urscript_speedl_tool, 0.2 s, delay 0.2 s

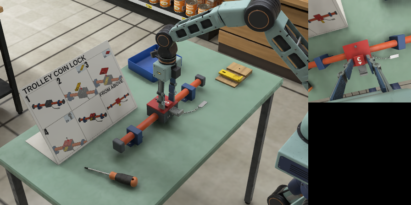R 42 1065 1334, 0 100 0, 63 0 77, 49. Base. Camera 2025, 0 63 78, 100 1 0

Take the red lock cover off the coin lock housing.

speedl(in_tool([0.000, 0.000, 0.000, 0.00, 0.00, 0.00]), a=5)
rq_move(201)
set_base([0.000, 0.000, 0.00])
